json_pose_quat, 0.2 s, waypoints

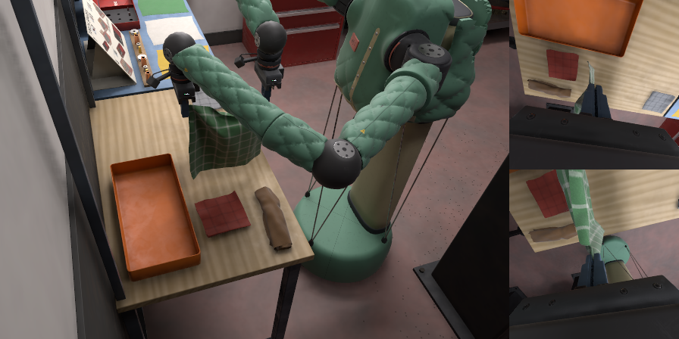R 553 148 1182, 0 1 -100, 0 -100 -1, 2. L 804 148 1181, 0 0 -100, 0 -100 0, 2. Base. Camera 967 1176 2011, -25 -65 -72, -95 31 5
{"right": {"position": [0.553, 0.148, 1.182], "rotation": [0.003, -1.000, -0.001, 0.000], "gripper": 0.002}, "left": {"position": [0.804, 0.148, 1.181], "rotation": [0.002, 1.000, -0.001, -0.001], "gripper": 0.002}, "base": [0.000, 0.000, 0.000]}

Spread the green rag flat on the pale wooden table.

{"right": {"gripper": 0.000}, "left": {"position": [0.804, 0.149, 1.181], "gripper": 0.000}}
